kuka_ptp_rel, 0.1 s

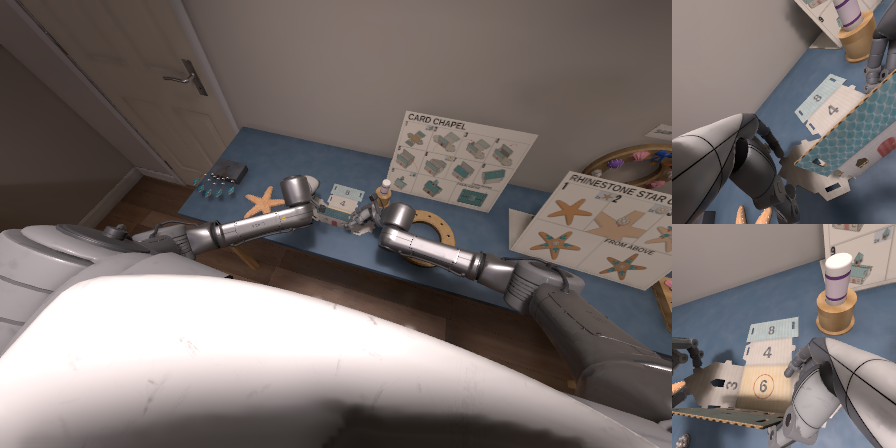R joints 41 24 -82 88 28 -35 120, 532 106 33, -28 75 -60, 86 -8 -50, 43, tips 12 10 130, 16 91 132, 7 47 80, -11 43 71. L joints 14 40 -48 108 -1 -72 54, 549 273 60, -1 22 -98, -100 2 1, 27, tips 15 -20 123, 17 -77 124, 7 -49 68, -11 -46 60. Torso joints 882. Base. Head 18 61. Camera 115 21 763, 46 15 -88, 32 -95 0

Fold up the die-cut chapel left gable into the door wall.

R: GRIP(49.5)
R: SET_index({index_x -0.1, index_y 1.4, index_z 0.3})
L: GRIP(27.7)
L: SET_thumb({thumb_x 0.0, thumb_y 1.2, thumb_z 0.0})
L: SET_index({index_x -0.6, index_y -0.9, index_z -0.1})
